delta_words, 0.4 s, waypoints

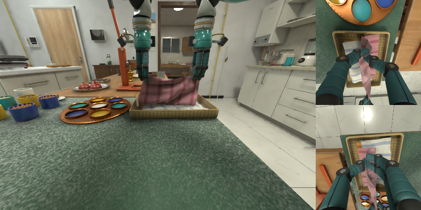R 150 51 427, 1 100 8, 1 8 -100, 0, tips 0 -5 145, 12 3 146, -12 3 147. L -51 52 424, 0 100 8, 1 -8 100, 0, tips 0 -3 142, 12 -6 146, -12 -30 147. Base. Head 0 22. Camera 180, 0 38 93, 100 0 0

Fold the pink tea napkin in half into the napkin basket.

R right 1 up 14 away 6 tipaway 1t500532477i500474484m500474484 L left 1 up 22 away 6 tipaway 1t500477482i500527485m500500500 B500500500 E501499
